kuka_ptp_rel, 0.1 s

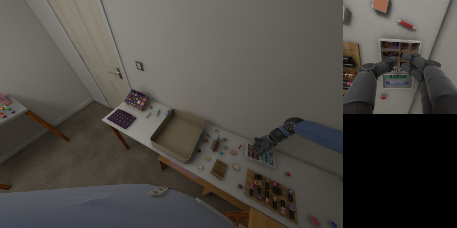R joints 71 59 -102 91 -60 -13 126, 706 -502 85, 6 -3 -100, 99 -9 6, 8, tips 0 -16 177, 15 15 178, -15 15 178. Torso joints 936. Base. Camera 130 16 968, 61 22 -76, 33 -95 -1

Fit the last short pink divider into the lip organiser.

PTP_REL {A1 0.58, A2 0.07, A3 -1.08, A4 1.29, A5 0.41, A6 -0.76, A7 -2.39}
GRIP(8.2)
